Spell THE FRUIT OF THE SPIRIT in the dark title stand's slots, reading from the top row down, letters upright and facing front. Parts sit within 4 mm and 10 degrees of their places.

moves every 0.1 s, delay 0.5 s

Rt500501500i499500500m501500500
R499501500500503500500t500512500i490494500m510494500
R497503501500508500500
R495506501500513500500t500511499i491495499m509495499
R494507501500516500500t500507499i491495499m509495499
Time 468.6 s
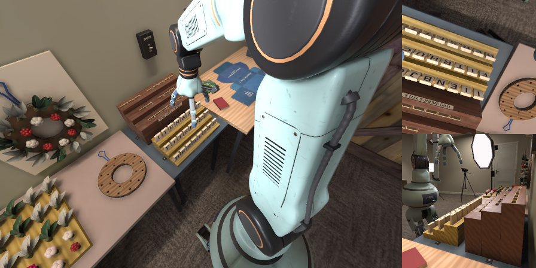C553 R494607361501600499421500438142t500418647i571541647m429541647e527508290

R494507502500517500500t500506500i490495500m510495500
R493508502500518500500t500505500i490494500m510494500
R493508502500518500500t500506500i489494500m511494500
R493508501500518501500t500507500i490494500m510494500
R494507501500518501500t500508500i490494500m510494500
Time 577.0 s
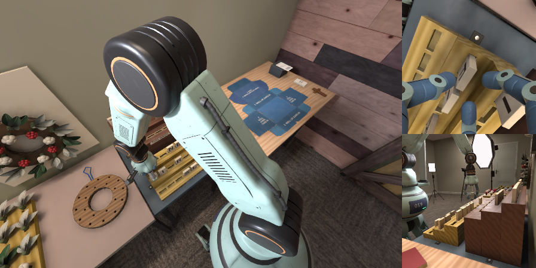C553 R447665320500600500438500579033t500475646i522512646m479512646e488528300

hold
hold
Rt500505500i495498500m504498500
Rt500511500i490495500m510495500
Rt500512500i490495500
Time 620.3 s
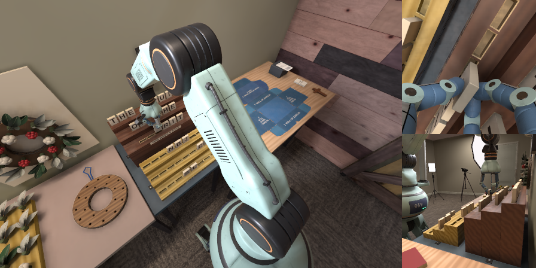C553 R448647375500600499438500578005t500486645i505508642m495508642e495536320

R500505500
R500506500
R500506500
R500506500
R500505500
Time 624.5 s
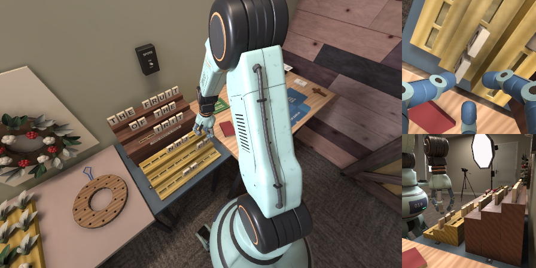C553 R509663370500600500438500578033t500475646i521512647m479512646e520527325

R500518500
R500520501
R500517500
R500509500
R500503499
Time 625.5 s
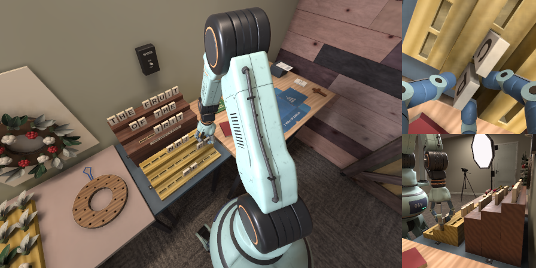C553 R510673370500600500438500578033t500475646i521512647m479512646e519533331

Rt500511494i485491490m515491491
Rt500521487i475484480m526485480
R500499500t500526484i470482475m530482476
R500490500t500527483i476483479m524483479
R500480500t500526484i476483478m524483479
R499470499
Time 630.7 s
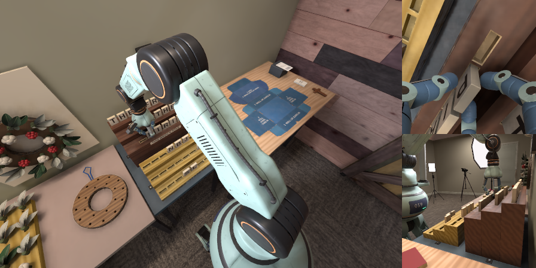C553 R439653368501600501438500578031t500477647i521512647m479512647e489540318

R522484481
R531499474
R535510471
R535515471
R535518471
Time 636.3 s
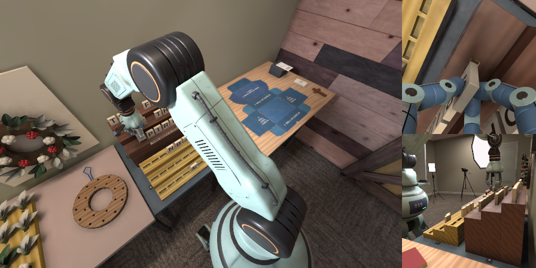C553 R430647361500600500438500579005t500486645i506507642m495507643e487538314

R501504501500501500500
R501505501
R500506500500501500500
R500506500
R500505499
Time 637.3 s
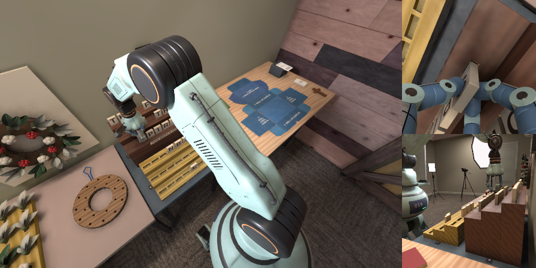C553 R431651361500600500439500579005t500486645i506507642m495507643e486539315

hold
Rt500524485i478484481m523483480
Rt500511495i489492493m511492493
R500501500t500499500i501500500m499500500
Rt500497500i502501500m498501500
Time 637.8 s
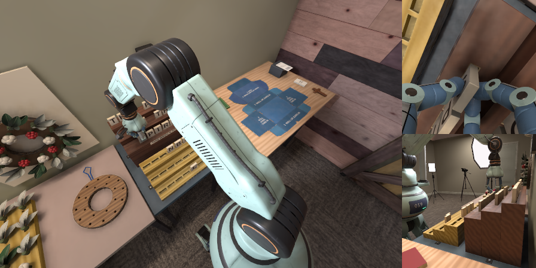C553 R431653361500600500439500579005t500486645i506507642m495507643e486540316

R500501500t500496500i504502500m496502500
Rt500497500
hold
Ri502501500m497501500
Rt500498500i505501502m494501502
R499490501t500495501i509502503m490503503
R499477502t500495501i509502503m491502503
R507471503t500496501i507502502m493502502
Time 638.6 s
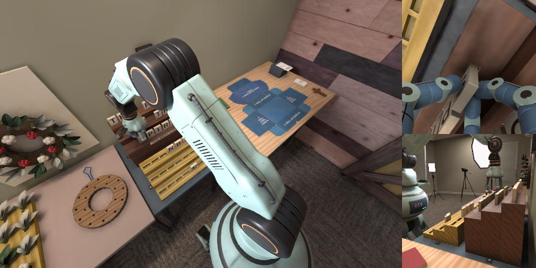C553 R431653361500600500439500579014t500482646i509509643m491510643e486541316

R518472504i504501501
R531479506t500487500i513507501m487506500
R543488509t500476500i522512501m479512500
R549493510i520511500
R549495510m487507500
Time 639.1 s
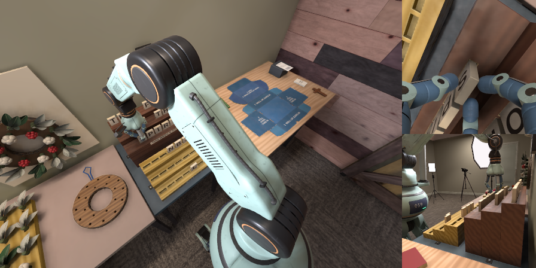C553 R431647361500600500439500579028t500477647i518511646m482512646e489537314

R549496510500499499500
R550496510
R550495510
R548495511
R548495511
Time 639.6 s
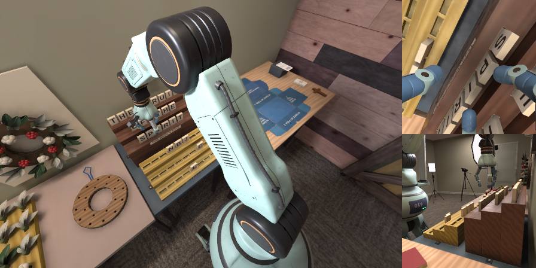C553 R454638366499600500439500579076t500453647i540523647m461523647e502526312

R550495510
R547496509
R541497508500499499500
R534497508
R528499506
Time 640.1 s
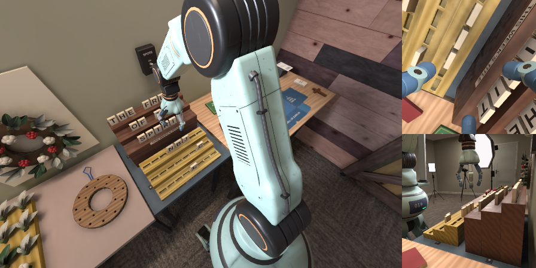C553 R479636371499600500438500579080t500452647i542524647m459524647e515519311

R518500504
hold
hold
hold
R500500500
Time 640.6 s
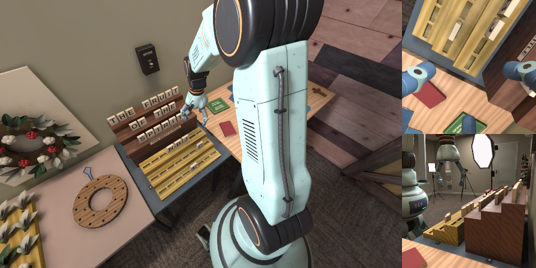C553 R502634375499600500438500578080t500452647i542524647m459524647e523517310

hold
hold
hold
hold
hold
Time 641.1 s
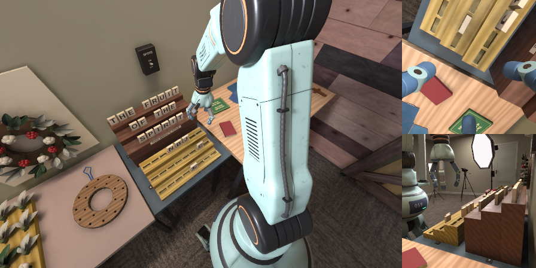C553 R505634376500600500438500578080t500452647i542524647m459524647e524517311

hold
hold
hold
hold
hold
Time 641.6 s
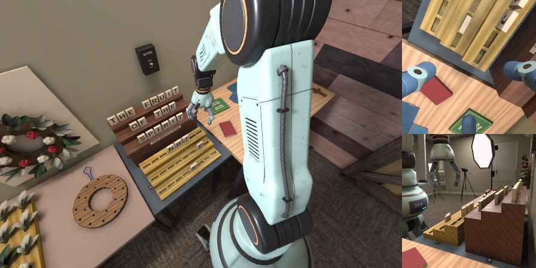C553 R505634376500600500438500578080t500452647i542524647m459524647e524517311

hold
hold
hold
hold
hold
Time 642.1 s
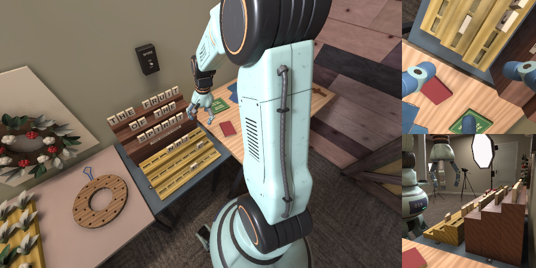C553 R505634376500600500438500578080t500452647i542524647m459524647e524517311

done
